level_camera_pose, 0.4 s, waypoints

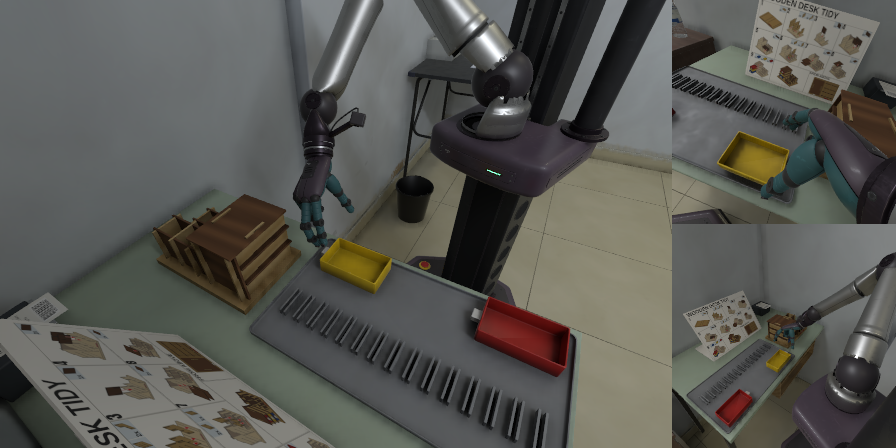R -23 440 507, 36 91 -22, -53 0 -85, 96, tips 16 -11 123, 24 104 124, 6 105 125, -10 40 66, -21 39 60. Base. Camera 558, -3 66 75, 100 5 0
R494610377536591478447500415096t500500500i500500500m500500500r500500500l500500500 B500500500

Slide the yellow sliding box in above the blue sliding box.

R495633377536591478447500415096t500499500i500500501
